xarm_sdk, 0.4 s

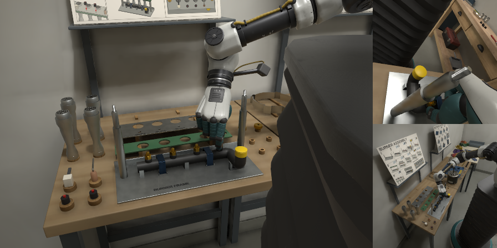R 230 -415 55, 0 0 -100, 7 100 0, 5, tips 14 32 124, 17 59 124, 6 45 63, -10 41 57, -22 42 51. Base. Camera 179 170 393, 20 -88 -44, -98 -22 -2
arm.set_servo_cartesian([230.1, -414.6, 55.1, 179.7, 0.0, 176.0])
arm.set_gripper_position(40)
arm.move_thumb(14.5, 32.4, 123.6)
arm.move_index(16.5, 59.2, 124.0)
arm.move_middle(6.3, 44.7, 63.1)
arm.move_ring(-9.7, 41.4, 57.0)
arm.move_little(-22.0, 41.5, 51.2)
base.move(0.0, 0.0, 0.0)

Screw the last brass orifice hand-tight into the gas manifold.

arm.set_servo_cartesian([230.1, -414.4, 54.8, 179.7, 0.0, 176.1])
arm.set_gripper_position(56)
arm.move_thumb(15.3, 30.9, 123.6)
arm.move_index(16.1, 61.6, 123.9)
arm.move_middle(6.3, 44.5, 63.3)
arm.move_ring(-9.8, 41.7, 57.4)
arm.move_little(-21.9, 40.8, 52.0)
